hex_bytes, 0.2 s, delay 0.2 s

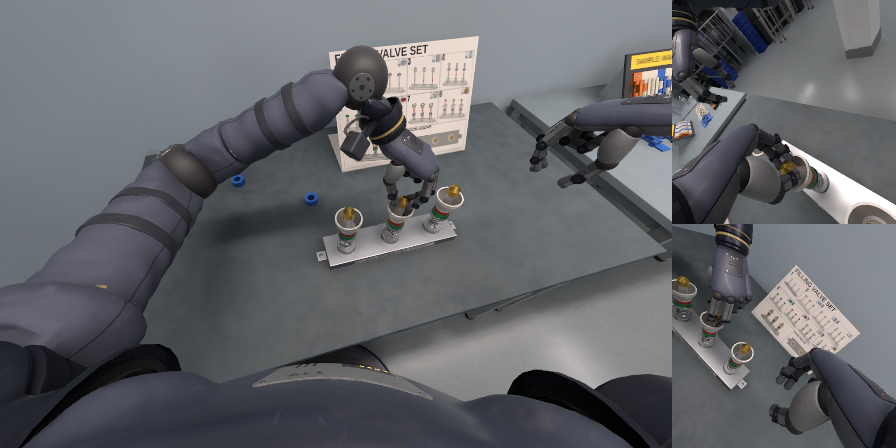R 352 262 278, 1 100 0, -47 0 88, 28, tips 15 26 124, 23 68 126, 6 68 126, -10 40 66, -21 39 59. L 128 344 287, 0 100 1, -96 0 28, 10, tips 25 -37 123, 25 -63 125, 5 -60 123, -10 -43 56, -22 -42 51. Base. Camera 503, 0 83 55, 100 0 0

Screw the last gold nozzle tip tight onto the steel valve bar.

800800800800800800B688008008008008008008008008008008008008008008008017FC7F97F27F4946FFF800800800800800800800800800800800800800800800800800800
